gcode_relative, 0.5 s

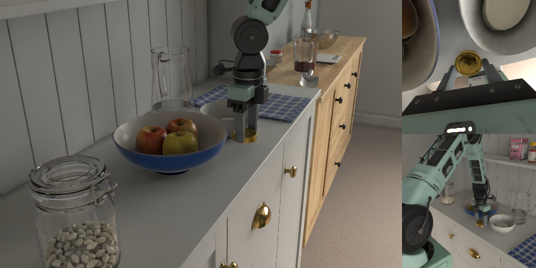R 696 70 55, 0 0 -100, -6 -100 0, 60. Camera 383 913 434, 42 -82 -39, -89 -45 -2

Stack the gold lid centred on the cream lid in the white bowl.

G91 G1 X45.5 Y-53.4 Z59.8 A0.0 B0.0 C0.0 S55.8
